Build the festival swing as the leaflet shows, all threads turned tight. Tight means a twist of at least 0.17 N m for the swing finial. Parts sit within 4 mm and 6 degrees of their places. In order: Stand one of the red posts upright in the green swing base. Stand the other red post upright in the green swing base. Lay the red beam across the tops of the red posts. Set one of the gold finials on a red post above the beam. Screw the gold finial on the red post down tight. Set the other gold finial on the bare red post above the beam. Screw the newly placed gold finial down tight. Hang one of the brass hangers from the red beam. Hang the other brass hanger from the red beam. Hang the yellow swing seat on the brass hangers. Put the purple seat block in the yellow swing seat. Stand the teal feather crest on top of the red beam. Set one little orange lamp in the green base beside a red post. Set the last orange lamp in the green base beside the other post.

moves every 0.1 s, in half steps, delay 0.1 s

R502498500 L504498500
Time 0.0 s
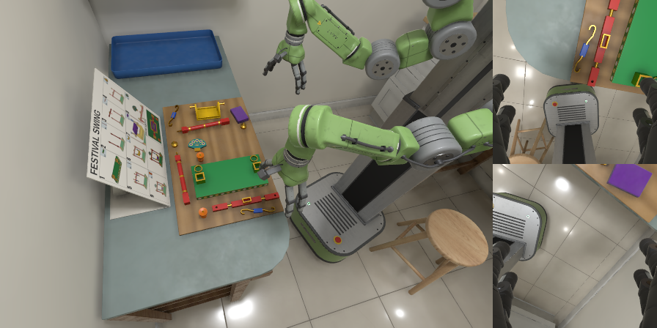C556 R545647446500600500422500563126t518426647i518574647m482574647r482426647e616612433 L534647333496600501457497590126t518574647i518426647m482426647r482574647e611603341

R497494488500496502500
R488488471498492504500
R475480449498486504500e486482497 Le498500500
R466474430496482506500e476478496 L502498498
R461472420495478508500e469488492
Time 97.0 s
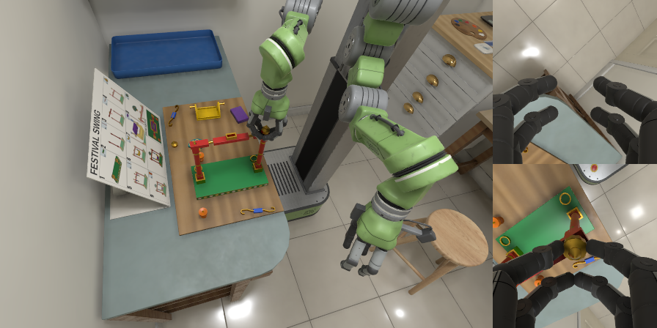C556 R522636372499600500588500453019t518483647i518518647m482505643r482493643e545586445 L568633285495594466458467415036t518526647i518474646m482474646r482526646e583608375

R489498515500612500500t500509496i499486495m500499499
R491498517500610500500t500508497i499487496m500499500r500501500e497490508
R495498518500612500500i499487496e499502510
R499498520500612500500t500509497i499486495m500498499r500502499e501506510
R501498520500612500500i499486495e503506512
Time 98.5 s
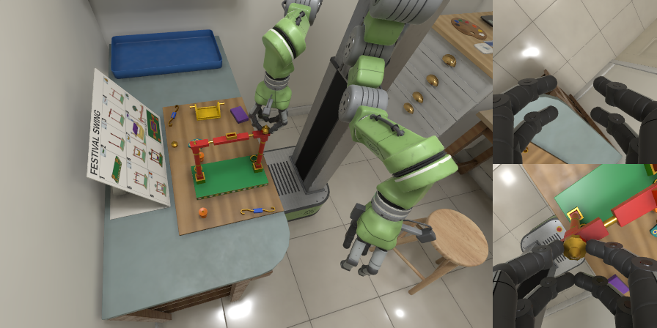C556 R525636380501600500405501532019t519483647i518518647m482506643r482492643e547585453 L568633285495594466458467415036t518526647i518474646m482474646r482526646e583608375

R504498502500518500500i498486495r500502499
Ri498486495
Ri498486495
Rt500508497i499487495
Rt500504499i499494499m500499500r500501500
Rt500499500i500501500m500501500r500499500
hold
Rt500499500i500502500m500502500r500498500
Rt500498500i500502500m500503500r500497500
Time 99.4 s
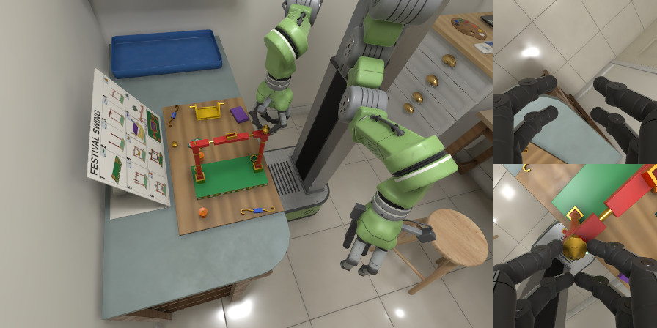C556 R526636380501600500411500545024t519481647i518521647m482507643r482491643e547586453 L568633285495594466458467415036t518526647i518474646m482474646r482526646e583608375

Rt500496499i500504499m500504500r500496500
Rt500495499i500504499m500512502r500490502
Rt500497500i500502500m500512503r500490503
Rm500511503r500491503
hold
R498498504500482500500r500497501 L491504513504502502500
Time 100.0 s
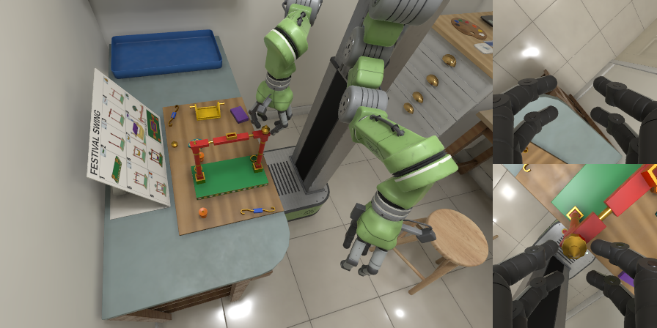C556 R526636380501600500411500545032t519476647i518524647m482521646r482479646e547586453 L568633285495594466458467415036t518526647i518474646m482474646r482526646e583608375

R496496504500456500500m500502501 L478514527508504505500
R490494505500428500500 L465526546514506507500
R486496505500404500500m500501500r500499500 L452534559519510511500
R484498503500392500500 L442540566523512513500
R484498499498390500500 L442540568525512512500
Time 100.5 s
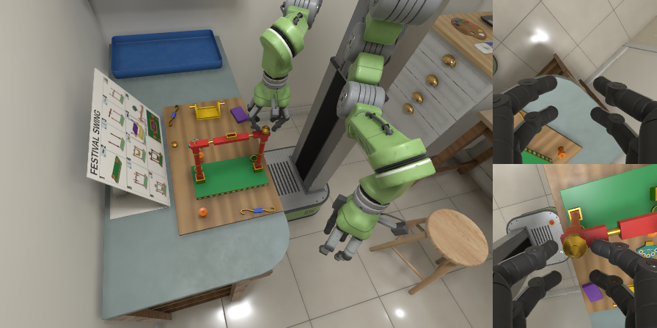C556 R523635380501600501401501485032t519476647i518524647m482523647r482477647e546587452 L559639296487597478455475414036t518526647i518474646m482474646r482526646e582608378

R488500495498388500500 L442542570523512513500
R489500491500388502500 L440542570523512515500
R493498488500388502500 L440542570523512515500
R495498488500390500500e493520478 L442542568523512517500e499500508
R497498486500390500500 L442542568523512517500
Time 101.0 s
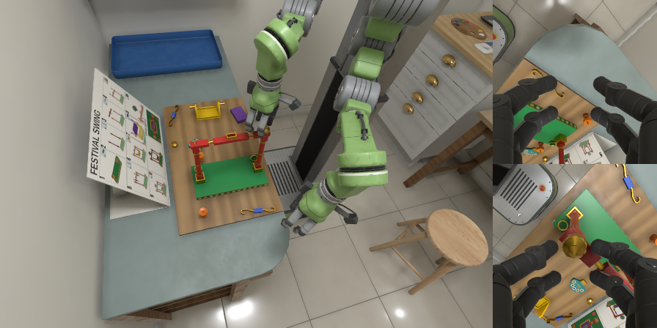C556 R520635377500600501465500406032t519476647i518524647m482524647r482477647e544591448 L541651315474597501448487416036t518526647i518474646m482474646r482526646e582609385

R501498486500388500500e497504484 L440542570523510517500
R505498486500388500500e499498486 L440544570523510517500e498502506
R509500487500390500500 L442544570521512517500
R511498489498390500500 L442542570521512519500
R514498493498388500500e503502492 L440542568521510519500
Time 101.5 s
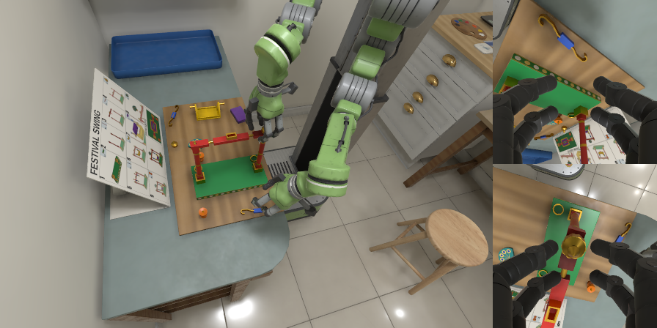C556 R521635373500600500564500423032t519476647i518524647m482524647r482477647e543594444 L524663334461589525440496420036t518526647i518474646m482474646r482526646e581610388

R516498495500388502500e506494496 L440542568519510519500
R518500497500388502500 L440544570519510519500
R518498501500388500500 L442542568519508519500
R518496505500390500500e506498504 L444540564519508519500
R517498509500390500500e509492509 L453534553515508517500
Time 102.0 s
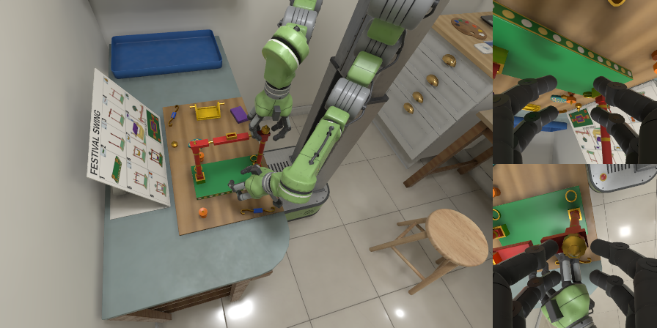C556 R525635371500600500598500518032t519476647i518524647m482524647r482477647e545596442 L507675352451575544433500426036t518526647i518474646m482474646r482526646e579616389

R517500511500388500500e507494512 L464524540511504513500
R515500515500388500500e507498512 L482514525506502508500
R511498517500390500500e505496514 L495504510e500512500
R509498517500388500500e505496514 Le502512502
R505500518500388500500
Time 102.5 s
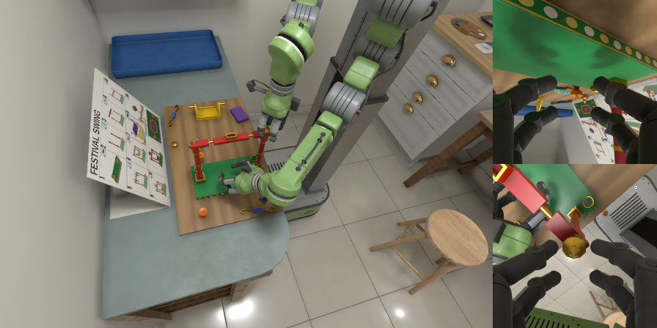C556 R528635374500600500533500594032t519476647i518524647m482524647r482477647e547594446 L500680360447567552431501428036t518526647i518474646m482474646r482526646e578619388

R501498516500404500500
R501502514500426500500
R501502510500454500500
R500502506500482500500
hold
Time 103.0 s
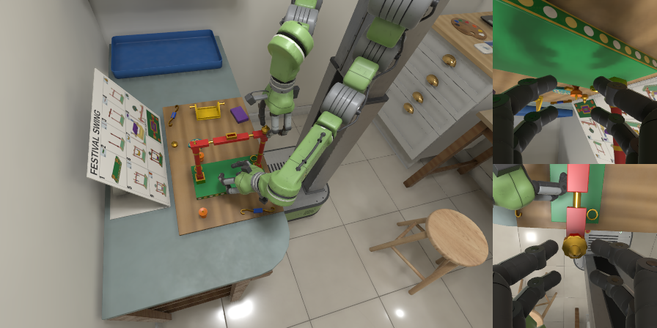C556 R528636377501600500465500594032t519476647i518524647m482524647r482477647e547597448 L500680360447567552431500428036t518526647i518474646m482474646r482526646e578619388

hold
R504500502
R504502502
hold
R502500504
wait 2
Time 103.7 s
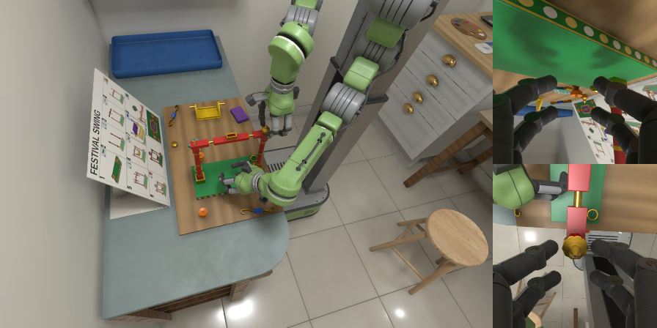C556 R528636377501600500466500594032t519476647i518524647m482524647r482477647e547598448 L500680360447567552431500428036t518526647i518474646m482474646r482526646e578619388

R502498502t500503500i500497500m500497500r500503500
Rt500505500i500494500m500495500r500505500
Rt500505500r500505500
Rt500505500i500494500m500495500r500505500
Rt500501500i500498500m500499500r500501500
Rt500505498i500491497m500493498r500507498
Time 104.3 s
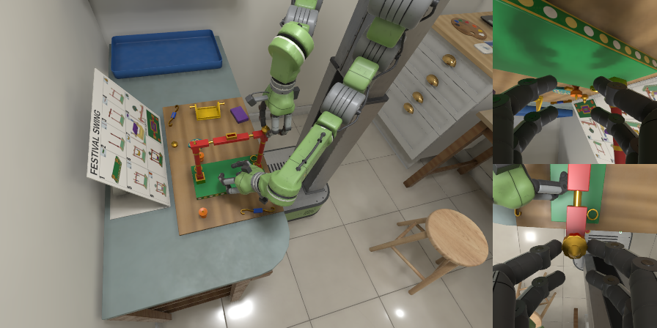C556 R529636377501600500466500594022t519481647i518519647m482519647r482482647e547598448 L500680360447567552431500428036t518526647i518474646m482474646r482526646e578619388

Rt500510496i500485494m500488495r500512495
Rt500513495i500481492m500484493r500516493
R502498502500504500500m500489495r500511495
R502498498500526500500t500514495i500480492m500493497r500507497
R504498494500552500500m500494498
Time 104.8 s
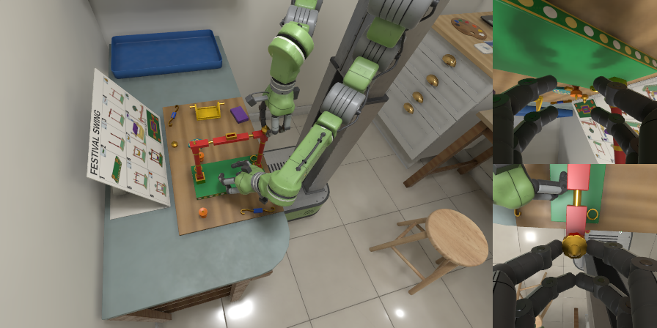C556 R529636377501600500467500594019t519482646i518518646m482506642r482494642e547598448 L500680360447567552431500428036t518526647i518474646m482474646r482526646e578619388

R503498490500580500500r500506498
R499498488498602500500
R495498488498610500500i500479492m500493497r500507497
R493498488500612500500i500480492
R491498491500612500500i500481493m500494498r500506498
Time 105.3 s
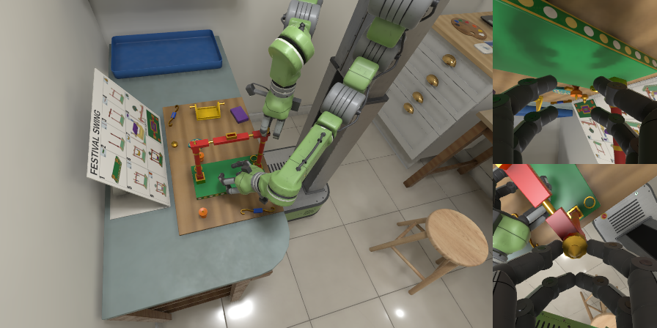C556 R528636374500600499543500590019t519483646i518518646m482506642r482494642e547592447 L500680360447567552431500428036t518526647i518474646m482474646r482526646e578619388

R490498493500612500500t500513495m500495498r500505498
R488498495500614500500t500512495i500482493
R486498499500614500500t500512496i500483493m500496498r500504498e494482494
R484498503500612500500t500511496i500483494
R484498507500612500500m500497499
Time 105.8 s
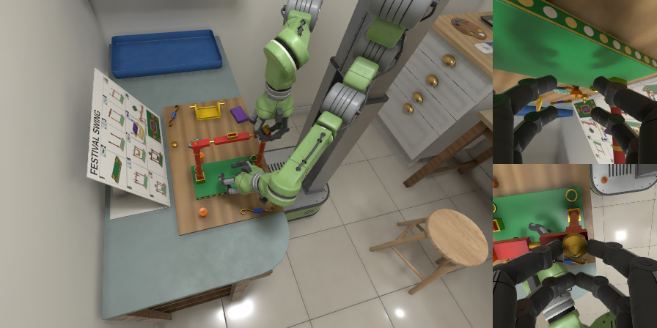C556 R525636371500600500600500506019t519483646i518518647m482506643r482494643e546586445 L500680360447567552431500428036t518526647i518474646m482474646r482526646e578619388

R487498509498612500500i500484494r500503499e494492502
R489498513500612500500e496504506
R491498517500614500500e496502506 L502498502
R493498516500614500500t500510496i500485494m500498499r500502499e497502508
R495498518500612500500e499502510
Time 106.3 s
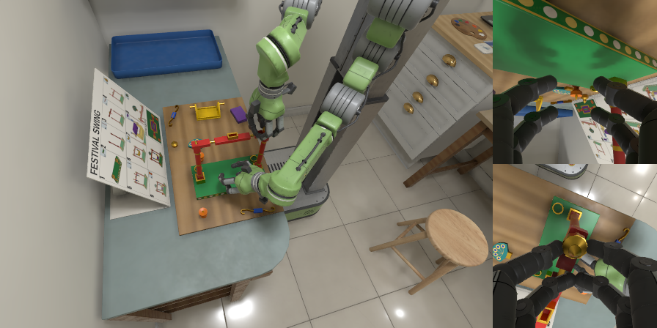C556 R521637373500600500554500416019t518483646i518518647m482507643r482494643e544584446 L500680360447567552431500428036t518526647i518474646m482474646r482526646e578620388

R499498520500612500500e501504512
R505498520500612500500e503502514
R507500520500612500500e505502514 L500500504
R511498517500614500500e505500512 L495510508500500502500
R513498515500614500500e507498512 L489520515
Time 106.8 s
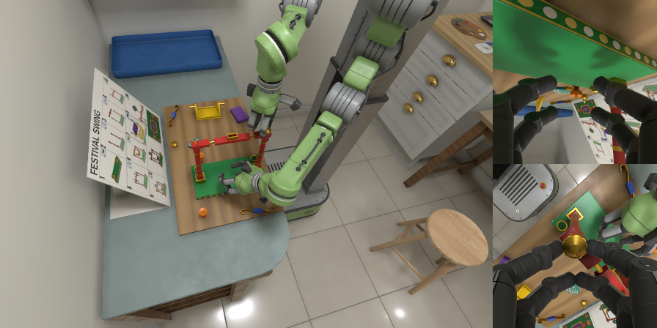C556 R520637378500600500452500412019t518483646i518518647m482507643r482493643e545585450 L500680360447567552431500428036t518526647i518474646m482474646r482526646e578619388

R517498511500612500500e506502508 L485524517e498504500
R517498509500612500500e506506506 L487524515e494508498
R518500505500614500500e506498506 L493520510
R518498503500610500500e506500502 L498514506e498500498
R516498501500590500500e504500500 L500510502
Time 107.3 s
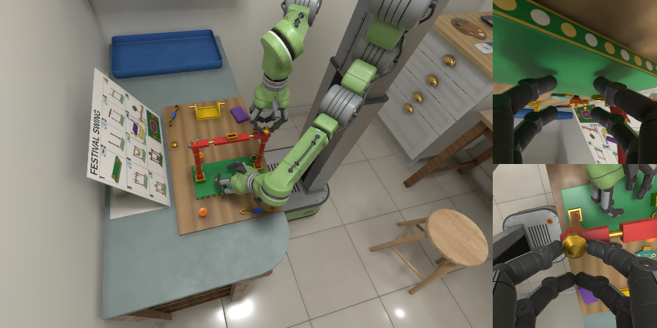C556 R524637380500600501400500500019t518483646i518518647m482507643r482493643e547585453 L496686363447567552430500428036t518526647i518474646m482474646r482526646e576621388

R512498499498568500500 L502512502
R504498500498538500500
R500500500i499484494m500497498r500503498
hold
Lt500501500i500502501
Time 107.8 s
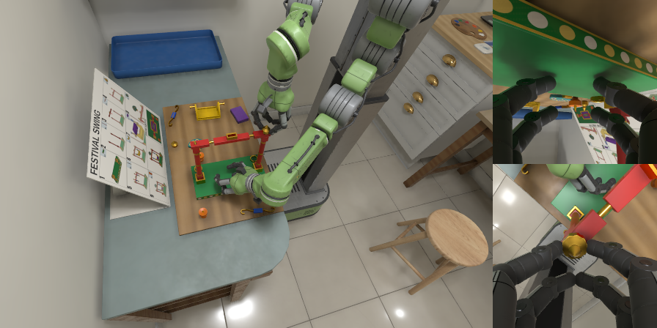C556 R527637380500600500413500550019t518483646i518518647m482507643r482493643e548585453 L496687363446566552431500428036t518525646i518473646m482474646r482526646e576621387

Rt500512496i499483494m500496499r500504499
Ri499482493m500495498r500505498
Rt500506498i499491497m500497499r500503499 Lt501501501i500502502
Rt500500499i500499500m500500499r500500499 L502512504498502500500t501501501i500502502
Rt500499500i500501500m500501500r500499500
Rt500499500i500502500m500502500r500498500 Li500503501
Rt500498500i500502500m500503500r500497500
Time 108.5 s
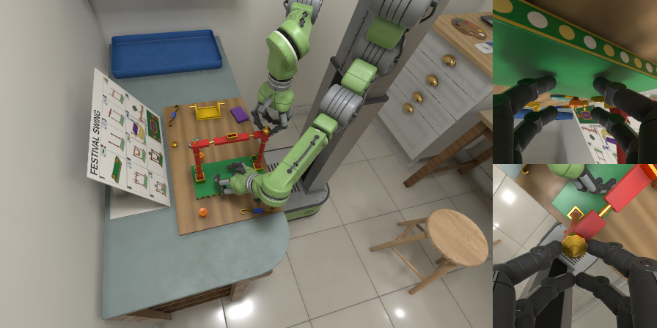C556 R527637380500600500413500550023t518481647i518520647m482508643r482492643e548585453 L496687363447567552430500428036t518526647i518473647m482474646r482526646e575621387

Rt500497500i500502500m500503500r500497500
Rt500496500i500504500m500510502r500490502
Rm500511503r500489503 Lt500502500
Rm500510503r500489503
Rm500507502r500493502
R496498500500488500500
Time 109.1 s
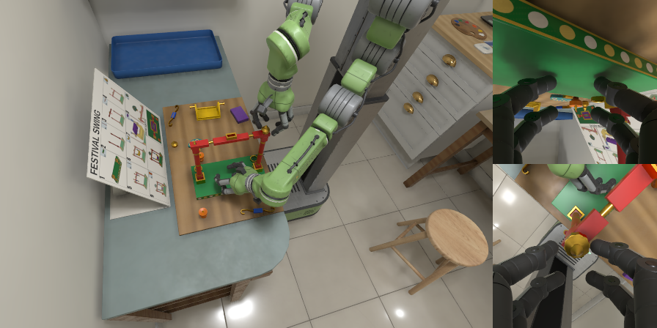C556 R527637380500600500413500550031t518476647i518524647m482520645r482480645e548585453 L496687363447567552430500428037t518527647i518474647m482474646r482526646e575621387

R492496503500462500500r500498501 Li500503500
R488496503500432500500
R484498503502408500500m500501501 Lt501500500
R484500501502394500500
R484500497500388500500
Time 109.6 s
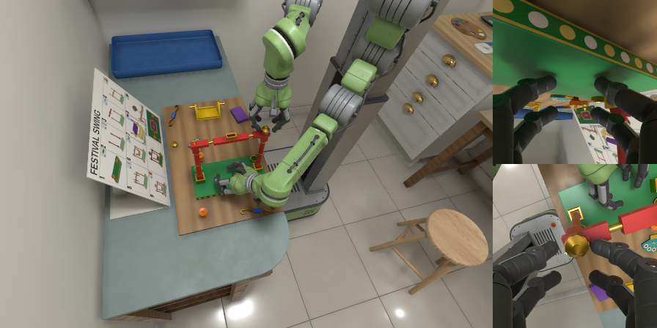C556 R524636380500600501400500495032t518476647i518524647m482523647r482477647e547586452 L496687363447567552430500428037t518527647i518474647m482474646r482526646e575621387

R484500493500388500500
R483500491500388500500
R487500487500388500500
R491500487500388500500 Li500504500
R495500484500388500500
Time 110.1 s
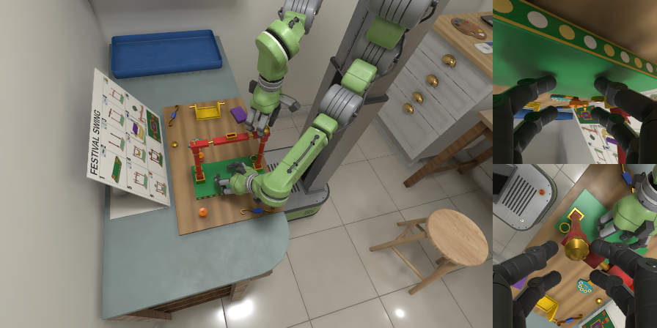C556 R521636378500600500456500410032t518476647i518524647m482524647r482477647e545590449 L496687363447567552430500428037t519527647i518473647m482474646r482526646e575621387

R497500484500388500500
R501500484500388500500 Lt500499500
R505500484500388500500
R507500486500388500500
R509500489500388500500
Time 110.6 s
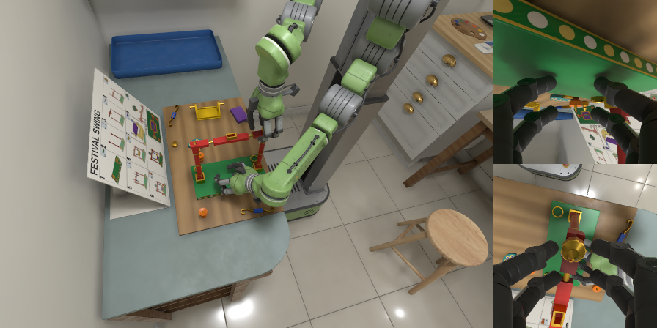C556 R521636373500600500557500418032t518476647i518524647m482524647r482477647e544593444 L496687363447567552430500428037t518526647i518473646m482474646r482526646e575621387

R513500491500388500500 Li500505500
R516500495498388500500e508506496
R516500499500388500500e508496503 Le502508504
R516500501500390500500e508496505
R516500505500388500500e508500507
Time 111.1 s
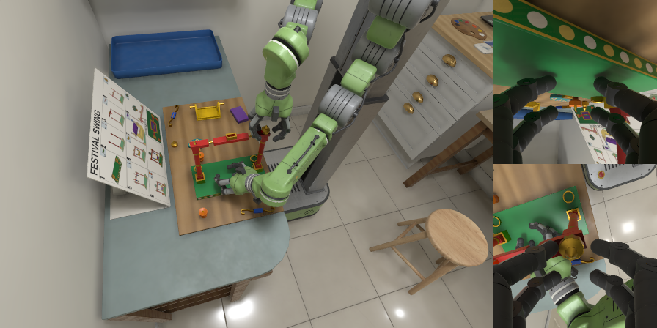C556 R525636371500600500599500510032t518476647i518524647m482524647r482477647e545595442 L496687363447567552430500428037t518526647i518473647m482474646r482526646e575621387

R514498507500388500500e508502507
R513500511500388500500e507504510 Li500506500
R511500513500388500500e507498516 Le502512504
R507502514500400500500e505498514
R503504512500420500500e503502510
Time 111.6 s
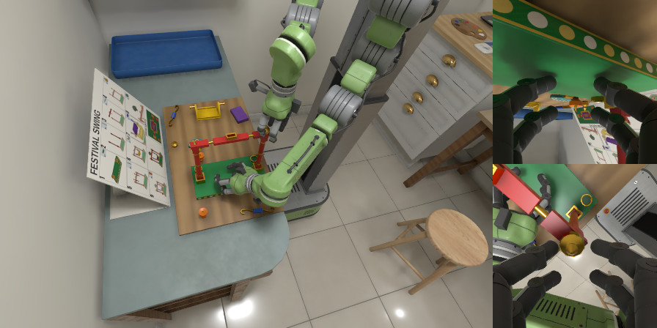C556 R529636374500600499541500591032t518476647i518524647m482524647r482477647e547595445 L496687363447567552430500428037t518526647i518473647m482474646r482526646e576621387

R501502508500448500500e503498510 Le502504502
R498502504500478500500
hold
R498500500500500500500
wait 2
R496498498
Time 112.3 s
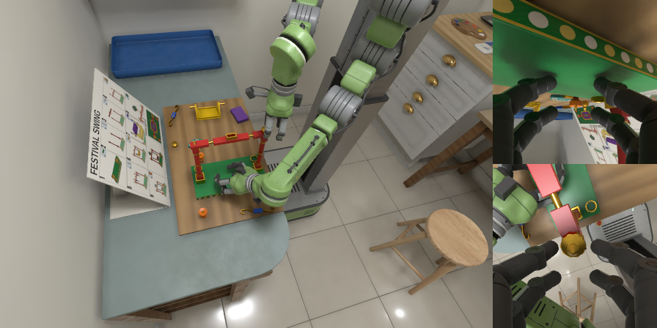C556 R529636375500600499510501600032t518476647i518524647m482524647r482477647e548595447 L496687363447567552430500428036t518526647i518474647m482474646r482526646e576622387

R494498498 Lt501499500i500506500
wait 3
Lt501499501
R498500500
R496502498
hold
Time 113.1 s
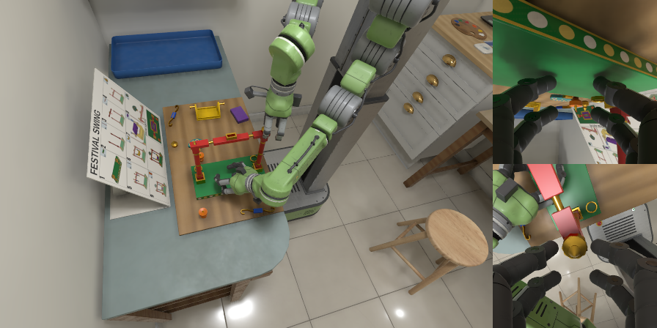C556 R528636375500600499510501600032t518476647i518524647m482524647r482477647e547595447 L496687363447567552430500428036t519525647i518473647m482474646r482526646e576622387

Li500507499
Lt500500499
hold
Rt500503500i500496500m500496500r500503500
Rt500506500i500494500m500494500r500505500
Ri500494500m500494500r500505500
Rt500506500i500494500m500494500r500505500
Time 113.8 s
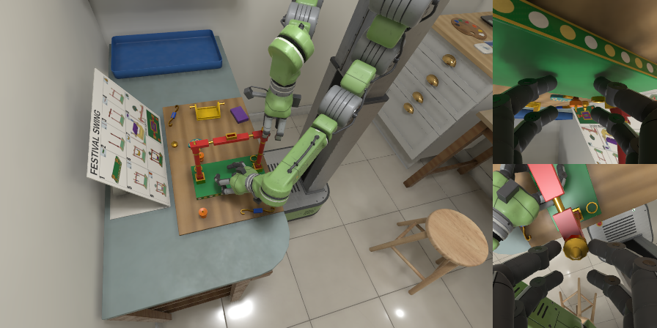C556 R528636375500600499510501600024t518480647i518520647m482520647r482480647e547595446 L496687363447567552430500428036t518526646i518474647m482474646r482526646e576622387

Rt500503499i500495498m500496498r500504499
Rt500508497i500488495m500489496r500510496
R500500500500504500500t500512495i500481492m500484493r500516493
R498500496500526500500t500513495i500481492m500486494r500514494
R496500492500552500500t500514495i500480492m500490496r500510496
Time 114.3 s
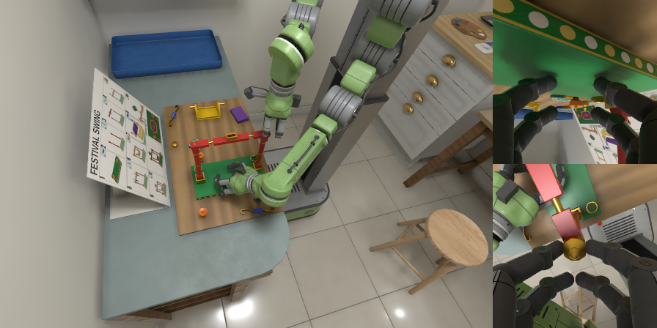C556 R528637375500600500514500599018t518483646i518517646m482506642r482493642e547595446 L496687363447567552430500428036t518526646i518474647m482474646r482526646e576622387

R493498488500580500500t500513495i500481493m500493498r500507498
R491498487500600500500t500512495i500482493m500495498r500505498
R489500489500608500500t500511496i500483494m500496498r500504499
R485498491498610500500t501510497i500485495m500498499r500502499
R484498495498610500500t501509497i500487496m500499500r500501500
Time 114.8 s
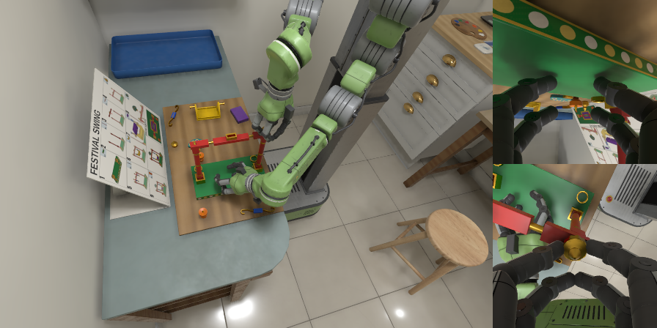C556 R526637371500600500583500555018t518483646i518517647m482506643r482493643e546589444 L496687363447567552430500428036t518526646i518474647m482474646r482526646e576622387

R484500497500610500500t500508497i500488496m500499500 L502512504
R482500499500612500500t500507497i500489496m500501500r500499500
R482500503500612500500t500506498i500490497m500502501r500498501e492490503
R484500507500610500500t500505498i500491497m500503501r500497501e494502504
R487500511500610500500t500506498m500502501r500498501e494504506
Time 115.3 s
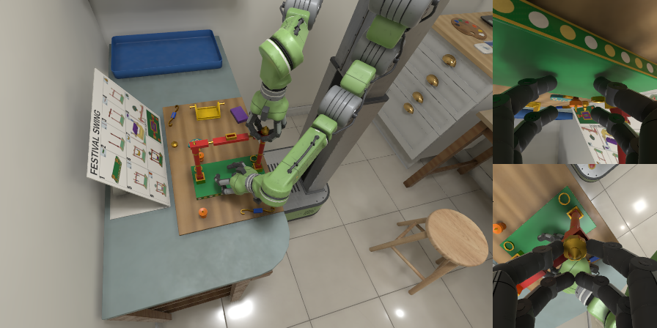C556 R522636371499600500589501455019t518483647i518518647m482508644r482491644e545584444 L496687363447567552430500428036t518526646i518474646m482474646r482526646e576622387

R487500513500610500500m500501500e497500510
R489500515500608500500i500490497m500499500r500501500e497500512
R493500514498590500500t500507497m500499499e499504512
R497500510500566500500 Lt501499501
R498500506500536500500t500507498
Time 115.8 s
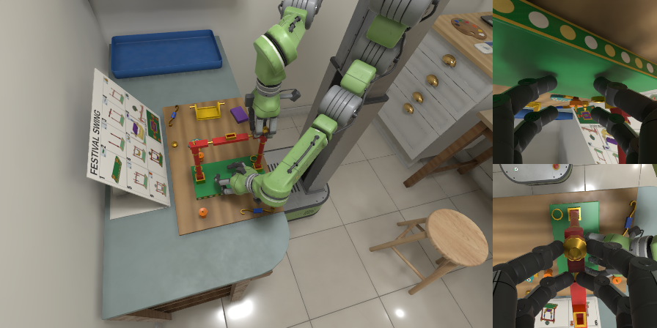C556 R519637375499600500517500401019t518483647i518518647m482508644r482491644e544585446 L496687363447567552430500428036t518526646i518474646m482474646r482526646e576622387

R500500502500512500500t500507498i500489496m500499500r500501499
Ri500488496m500498500r500502499 Lt501500500
Rm500499500r500501499 Li500505500
R498500502500502500500i500490496
R498500504500516500500m500501500r500499500
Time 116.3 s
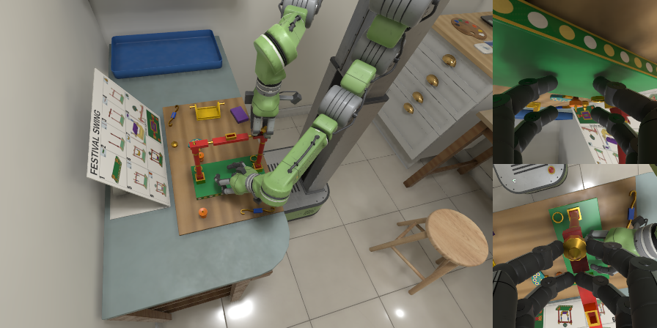C556 R519636375499600500506500400018t518483647i518517647m482507644r482492643e544584447 L496687363446567552430500428035t519526647i518475647m482474646r482526646e576622388

R500500504500532498500t500506498i500491497e500504504
R501500508500548498500r500499501
R501500510500556500500t500507497i500490497 Li500504500
R501500508500552500500i500489496m500499500r500501500e503498508
R500500506500540500500e502506504
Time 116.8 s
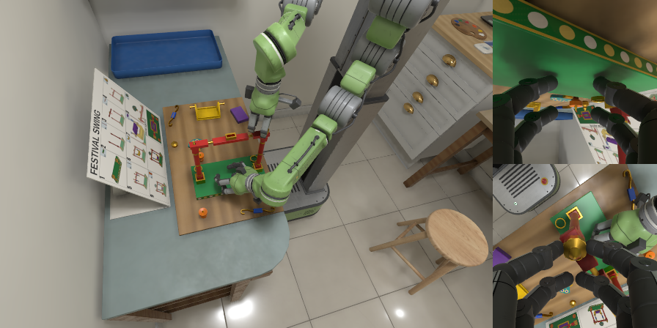C556 R519637377500600500469500405019t518483647i518518647m482508644r482491644e544584448 L496687363447567552430500428035t519526647i518475647m482474646r482526646e576622388

R500500504500522500500 Lt501501499e500500500
Rt501508497i500488496m500499499r500502499
Rm500498499 Li500503500
hold
Rt500511496i500484494m500495498r500505498
